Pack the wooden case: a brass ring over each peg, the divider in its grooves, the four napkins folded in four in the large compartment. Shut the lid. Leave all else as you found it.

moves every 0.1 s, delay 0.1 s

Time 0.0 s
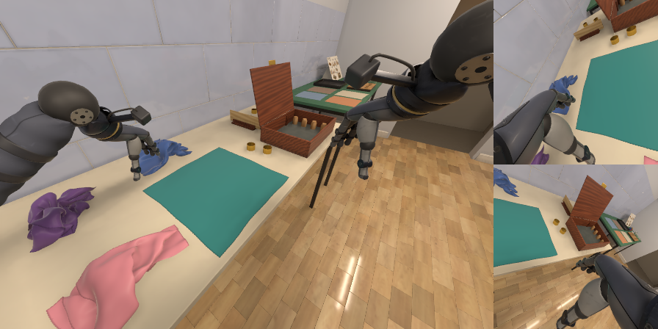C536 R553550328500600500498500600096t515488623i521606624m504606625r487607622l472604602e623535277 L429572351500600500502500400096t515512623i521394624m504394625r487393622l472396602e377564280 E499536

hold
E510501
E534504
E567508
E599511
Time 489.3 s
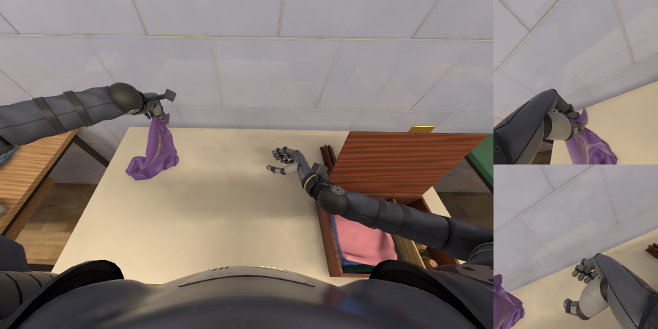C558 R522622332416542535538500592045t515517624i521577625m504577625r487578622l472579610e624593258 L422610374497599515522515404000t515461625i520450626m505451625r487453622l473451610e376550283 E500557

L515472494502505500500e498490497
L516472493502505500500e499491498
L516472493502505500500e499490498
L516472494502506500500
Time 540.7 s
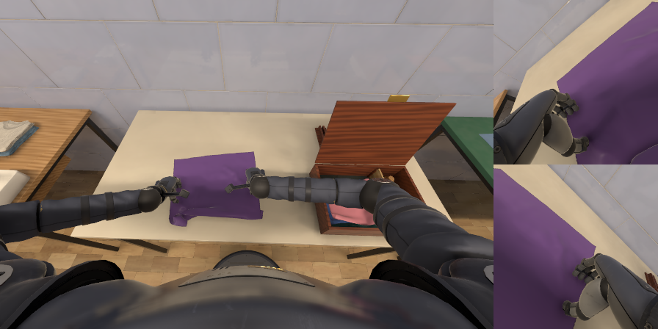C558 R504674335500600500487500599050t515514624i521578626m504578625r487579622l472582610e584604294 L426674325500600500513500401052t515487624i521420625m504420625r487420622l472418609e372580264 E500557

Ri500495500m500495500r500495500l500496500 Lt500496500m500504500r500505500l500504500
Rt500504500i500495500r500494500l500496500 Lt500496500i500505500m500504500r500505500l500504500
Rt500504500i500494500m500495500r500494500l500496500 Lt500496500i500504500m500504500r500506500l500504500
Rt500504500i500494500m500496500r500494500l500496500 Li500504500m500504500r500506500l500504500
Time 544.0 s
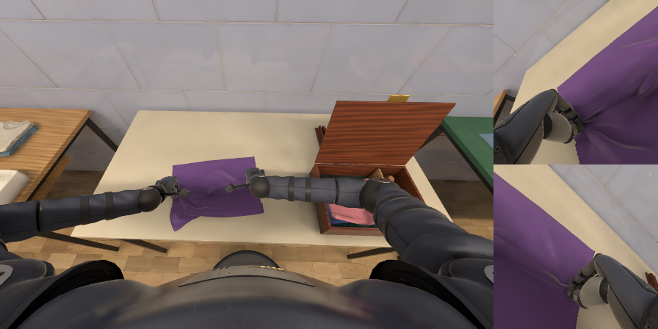C558 R504674335500600500487500599000t514537625i520551626m504552625r487547622l472549610e584604294 L426674325500600500513500401000t514461624i518447626m504450626r487453622l473451610e372580265 E500557

R501500500 L499500500
R501496500 L499495500
R501490500 L499488501
R501484500 L500481501
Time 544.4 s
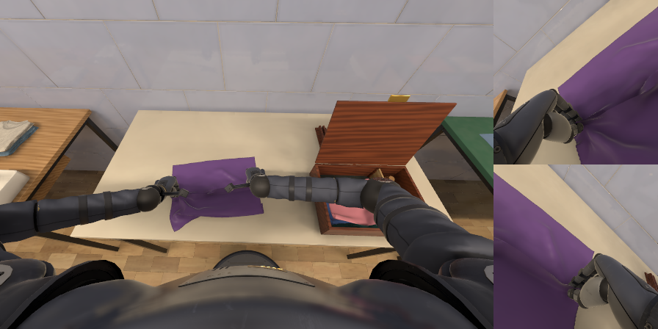C558 R504671334500600499487501599000t514537625i520551626m504552626r487547622l472549610e585604293 L425671324500600499513500401000t514461624i518447626m504450626r487453622l473451610e371578263 E500557

R501480500 L501478501
R502479501501501500500 L501478502501501500500
R502480502 L501478504
R501480503e503491507 L501478506500501500500
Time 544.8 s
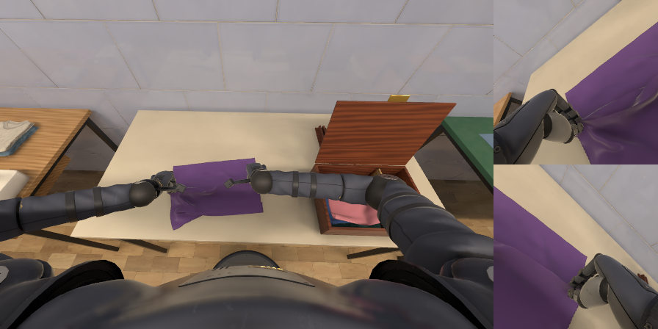C558 R505664335500600500488500599000t514537625i520551626m504552626r487547622l472549610e587602295 L426663326500600500512500401000t514461624i518447626m504450626r487453622l473451610e370575262 E500557

R502479505500501500500e503489508 L501477510
R502478507 L502477512501502500500
R503478509501501500500 L502477514
R503478509501502500500 L503477514501502500500
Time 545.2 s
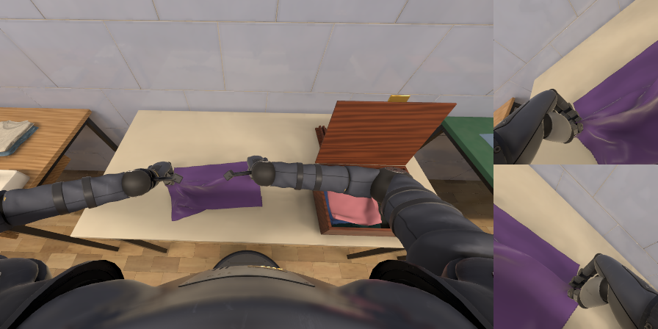C558 R506653338500600501489499599000t514537625i520551626m504552626r487547622l472549610e588597298 L426651331500600502510502400000t514461624i518447626m504450626r487453622l473451610e368570263 E500557

R503477510501502500500 L503477514501502500500
R503477510501502500500 L503477514501502500500
R503478510 L502478515e501492507
R503479510501501500500 L502479516501501500500e501492508
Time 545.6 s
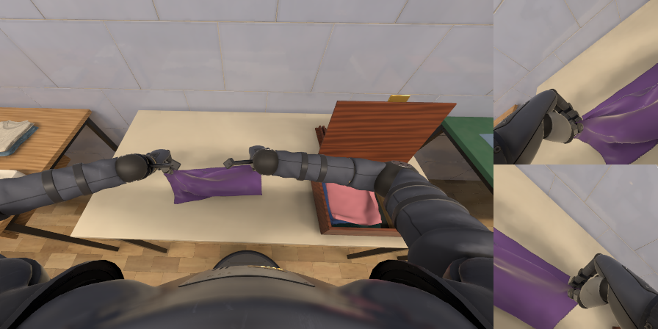C558 R507643342500600502492498600000t514537625i520551626m504552626r487547622l472549610e589593300 L428641337500600503507503400000t514461624i518447626m504450626r487453622l473451610e368567265 E500557

R503480512501502500500e501488507 L503482519501502500500e502495509
R503482515501502500500e500488507 L503485521501502500500e503498511
R503486518501501500500e499491506 L503488523502502500500
R503489520502501500500e499493505 L503491525
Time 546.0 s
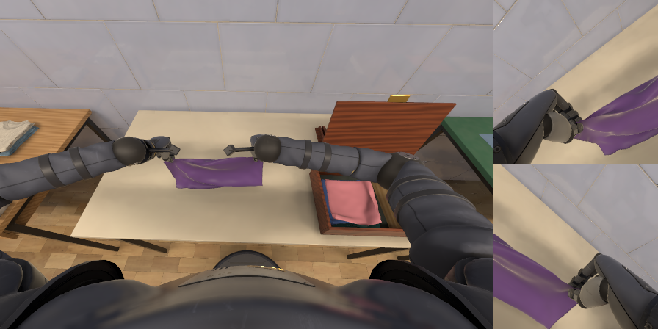C558 R508635349500600504494496600000t514537625i520551626m504552626r487547622l472549610e589589303 L429634346500600505504505400000t514461624i518447626m504450626r487453622l473451610e370566269 E500557

R503490522502502500500e497493506 L502491526502501500500
R503491523502502500500e497492506 L503491526502501500500t504472487
R503491523502502500500e497493505 L503492525502502500500
R503490523 L503492525502502500500
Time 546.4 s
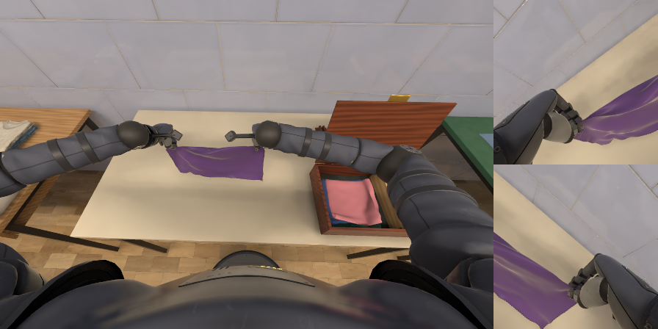C558 R510631359500600507497493600000t514537625i520551626m504552626r487547622l472549610e588585306 L430631358500600507502507400000t515460624i518447626m504451626r487453622l473451610e373566275 E500557

R503491522502501500500 L503491525502501500500
R504491522502502500500 L502491526502501500500
R503491522502502500500 L502491525502502500500
R502492521 L503492523
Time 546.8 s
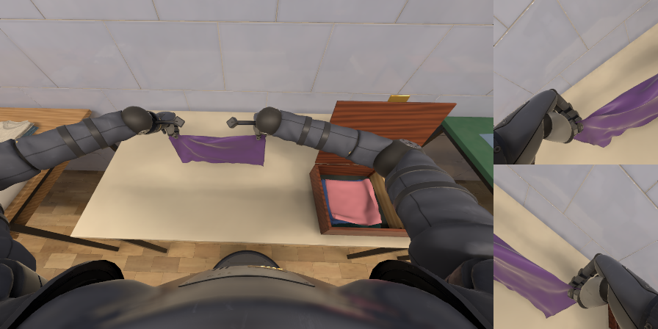C558 R511627369500600509500491600000t514537625i520551626m504552626r487547622l472549610e586583308 L431627369500600509500509400000t515460624i518447626m504451625r487453622l473451610e376566282 E500557

R502494516501501500500 L502494518501501500500
R502495510501501500500 L501496512
R501497504 L501498505
R500499500501500500500
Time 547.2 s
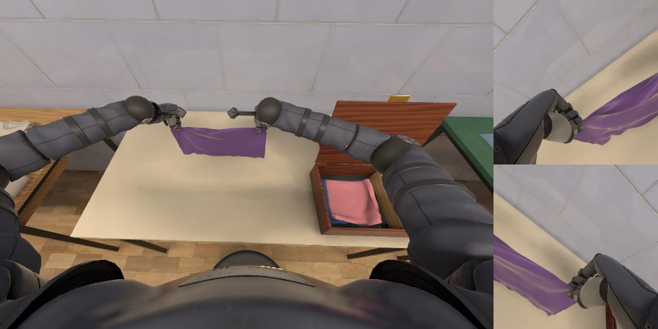C558 R512625374500599510501490599000t514537625i520551626m504552626r487547622l472549610e585582309 L431625375500599510499510401000t515460624i518447626m504451625r487453622l473451610e379566285 E500557

hold
hold
hold
hold
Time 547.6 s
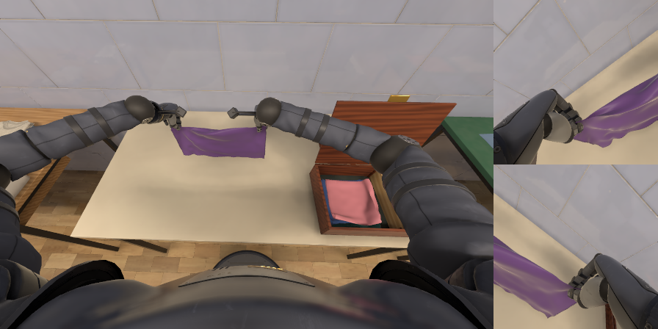C558 R512625374500599511501489599000t514537625i520551626m504552626r487547622l472549610e585582309 L431625375500599510499510401000t515460624i518447626m504451625r487453622l473451610e379566285 E500557

hold
hold
hold
hold
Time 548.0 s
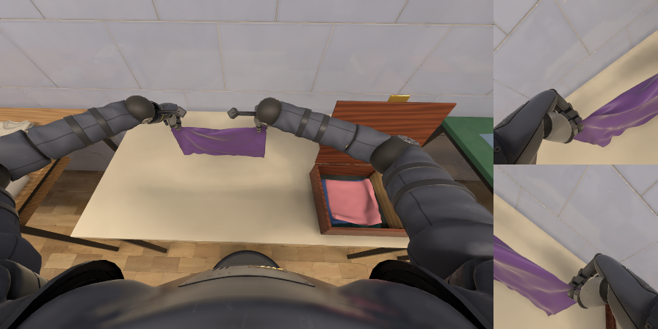C558 R512625374500599511501489599000t514537625i520551626m504552626r487547622l472549610e585582309 L431625375500599510499510401000t515460624i518447626m504451625r487453622l473451610e379566285 E500557

hold
hold
hold
hold
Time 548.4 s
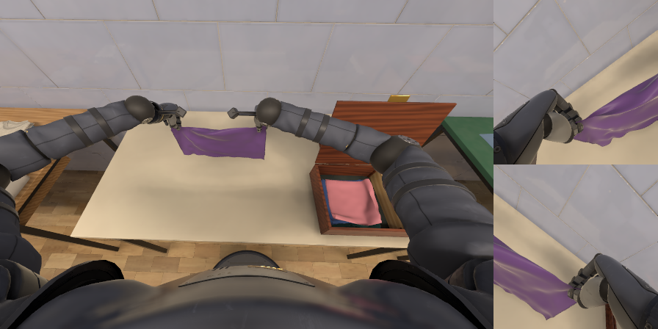C558 R512625374500599511501489599000t514537625i520551626m504552626r487547622l472549610e585582309 L431625375500599510499510401000t515460624i518447626m504451625r487453622l473451610e379566285 E500557

hold
hold
hold
hold
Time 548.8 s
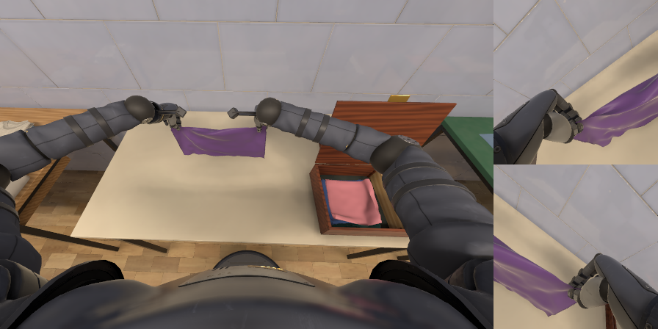C558 R512625374500599511501489599000t514537625i520551626m504552626r487547622l472549610e585582309 L431625375500599510499510401000t515460624i518447626m504451625r487453622l473451610e379566285 E500557

hold
hold
hold
hold
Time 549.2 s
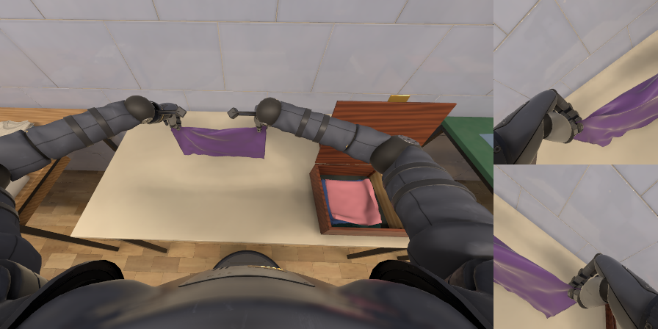C558 R512625374500599511501489599000t514537625i520551626m504552626r487547622l472549610e585582309 L431625375500599510499510401000t515460624i518447626m504451625r487453622l473451610e379566285 E500557

hold
hold
hold
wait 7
R500503499 L500503498
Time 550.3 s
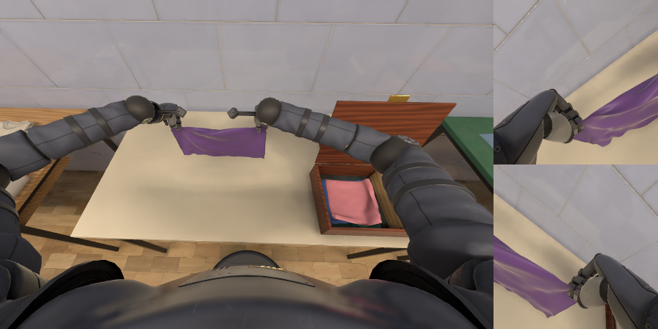C558 R512625374500599511501489599000t514537625i520551626m504552626r487547622l472549610e585582309 L431625375500599510499510401000t515460624i518447626m504451625r487453622l473451610e379566285 E500557

R501507497 L499507497
R501513493 L499513494
R501517491e504505496 L499517491
R501519487 L499519487501500500500e496504493
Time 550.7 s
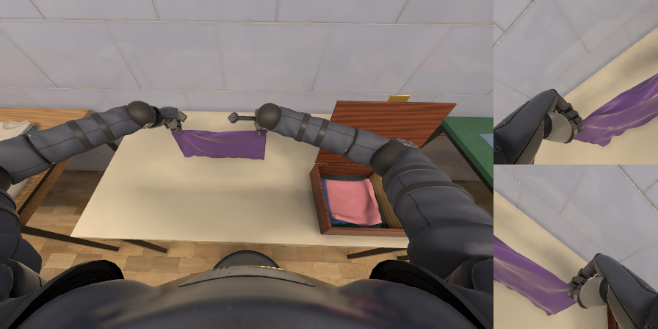C558 R512631372500599511501489599000t514537625i520551626m504552626r487547622l472549610e585584307 L431630373500599510499510401000t515460624i518447626m504451625r487453622l473451610e378568283 E500557

R501517485501500500500 L499517484502500500500
R500516481502500500500 L500516481502500500500
R500515478503500500500 L499515478502500500500
R500515476503500500500 L499515476503500500500
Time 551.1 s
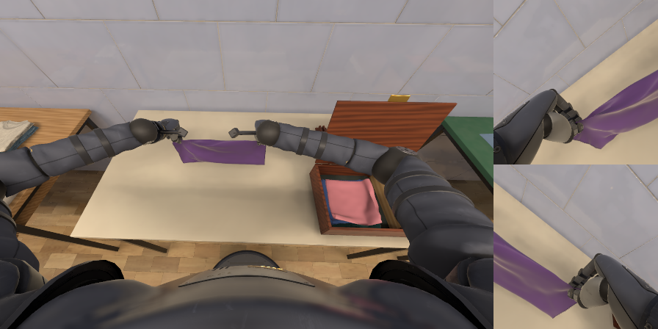C558 R512637365500599513501487599000t514537625i520551626m504552626r487547622l472549610e587587305 L431637366500599513499513401000t515460624i518447626m504451625r487453622l473451610e376570280 E500557

R500515476503500500500 L499515476503500500500
R499517476504500500500 L500517477504500500500
R499518477505500500500 L500518477505500500500
R500519477505500500500e503512489 L500519476505500500500
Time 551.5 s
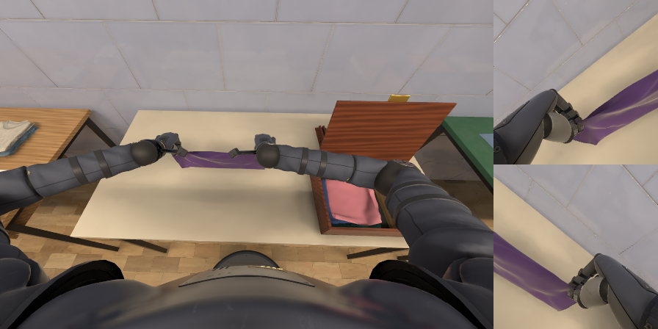C558 R512645354500598520501480598000t514537625i520551626m504552626r487547622l472549610e590595298 L431645355500598519499519402000t515460624i518447626m504451625r487453622l473451610e373574271 E500557

R500519477505500500500e502512489 L500519477506500500500
R500519477506500500500e501514487 L500519477506500500500
R500520476506500500500e500515486 L499519477506500500500
R500520476507500500500e500515486 L499519476507500500500
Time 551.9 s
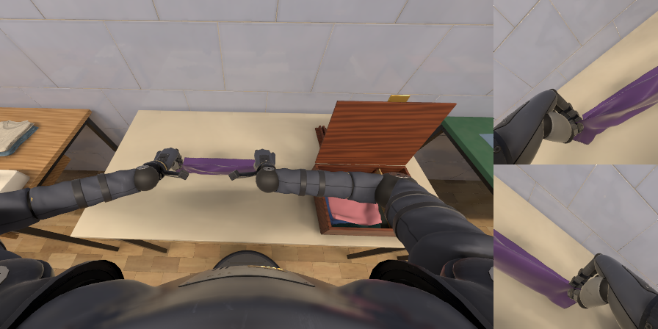C558 R512654344500596528501472596000t514537625i520551626m504552626r487547622l472549610e591601293 L430654345500596528499528404000t515460624i518447626m504451625r487453622l473451610e372579264 E500557

R499519476508500500500e499515486 L500519476507500500500
R499518476508500500500 L500519476508500500500
R500518476507500499500 L500519476508500500500
R500518476508500499500 L500518475508500499500e502510489
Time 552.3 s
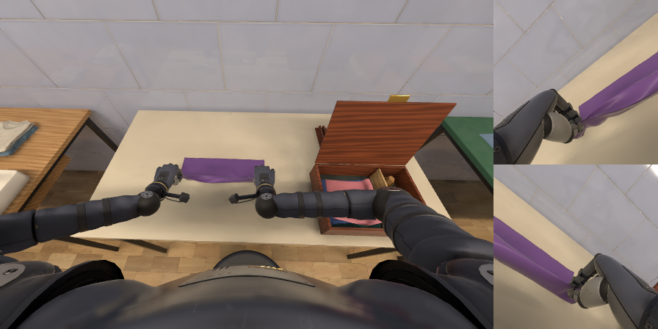C558 R512662333500592539500461592000t514537625i520551626m504552626r487547622l472549610e590608286 L430662334500592539499539408000t515461624i518447626m504451625r487453622l473451610e372584257 E500557

R500517476508500500500 L500517476508500500500
R500516476508500500500 L499516477508500500500
R499514478507500500500e494512488 L499514478507500500500
R499510483506500500500e495508493 L500510483506500500500
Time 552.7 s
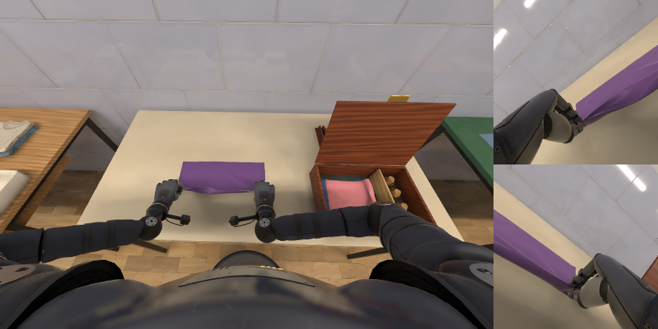C558 R512668325501587549500451587000t514537625i520551626m504552626r487547622l472549610e589612281 L430668326500587549499549413000t515461624i518447626m504451625r487453622l473451610e372587254 E500557

R500506489504500500500 L500506490504500500500
R500503495 L500503495
hold
hold
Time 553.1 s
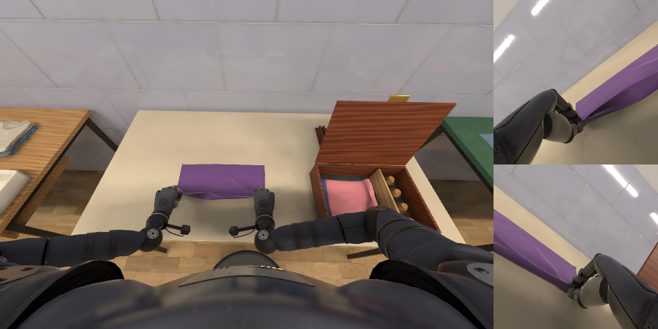C558 R511670321500585553500447585000t514537625i520551626m504552626r487547622l472549610e587615278 L430670322500585553499553415000t515461624i518447626m504451625r487453622l473451610e373590252 E500557

hold
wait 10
Le501505488
Le501508480
Le502509479
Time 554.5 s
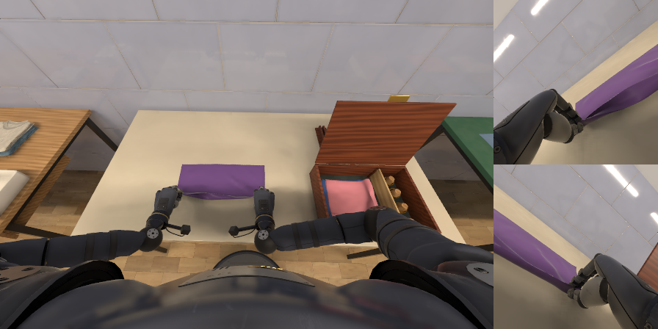C558 R511670321500585553500447585000t514537625i520551626m504552626r487547622l472549610e587615278 L430670321500585553499553415000t515461624i518447626m504451625r487453622l473451610e374592247 E500557

Le503509479
L500500500501500500500e504509479
L500500500e506510478
Le507510477
